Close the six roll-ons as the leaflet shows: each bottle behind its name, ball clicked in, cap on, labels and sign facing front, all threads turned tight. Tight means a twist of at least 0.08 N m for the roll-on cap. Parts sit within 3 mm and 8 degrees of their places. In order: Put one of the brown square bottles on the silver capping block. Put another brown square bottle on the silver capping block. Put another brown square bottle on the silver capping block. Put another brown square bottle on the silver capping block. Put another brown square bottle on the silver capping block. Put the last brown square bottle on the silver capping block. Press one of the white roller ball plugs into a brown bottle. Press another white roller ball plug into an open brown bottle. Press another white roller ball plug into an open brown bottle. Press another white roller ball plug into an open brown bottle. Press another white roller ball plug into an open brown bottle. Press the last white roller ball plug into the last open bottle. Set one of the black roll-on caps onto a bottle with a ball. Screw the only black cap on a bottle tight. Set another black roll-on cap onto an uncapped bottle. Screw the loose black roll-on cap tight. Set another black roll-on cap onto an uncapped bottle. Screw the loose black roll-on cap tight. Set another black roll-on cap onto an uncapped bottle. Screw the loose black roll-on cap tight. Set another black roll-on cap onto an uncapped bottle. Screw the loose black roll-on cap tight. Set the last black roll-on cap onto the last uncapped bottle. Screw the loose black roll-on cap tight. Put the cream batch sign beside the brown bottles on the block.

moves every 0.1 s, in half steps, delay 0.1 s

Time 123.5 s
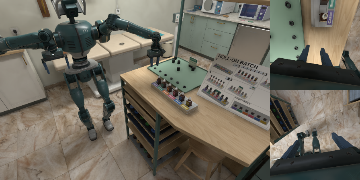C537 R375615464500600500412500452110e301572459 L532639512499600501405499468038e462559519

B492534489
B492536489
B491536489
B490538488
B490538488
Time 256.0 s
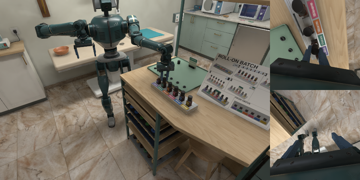C537 R407615511500600500403500477110e335572527 L544648474501600500401501512024e499593534

L498500501501622502500
L496500501503620501500
L496500501503622501500
L496500501503620501500
L499500503501620502500
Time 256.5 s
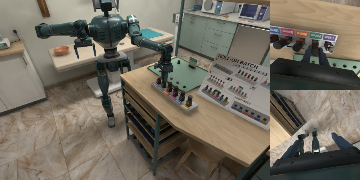C537 R407615511500600500403500477110e335572527 L544648474501600500456501590024e499593534

L499500503503620501500
L499500503503614501500
L499500503503570501500
L499500503501526502500
hold
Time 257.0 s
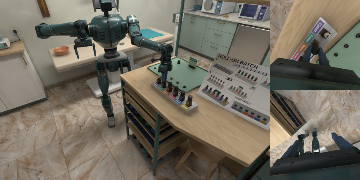C537 R407615511500600500403500477110e335572527 L544648474501600500558500582024e499593534

hold
L498498501503452501510
L498498501503406501508
L501500502501386502500
L503500501500386500500
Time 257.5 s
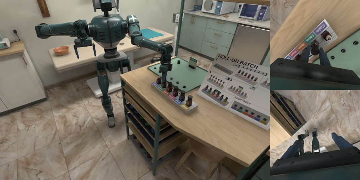C537 R407615511500600500403500477110e335572527 L543648474500600500531500595032e499593534

L502500499500386500500
L500498500500386500500
L500500500499386498500
L500500500499386498500
L500500500500388500500
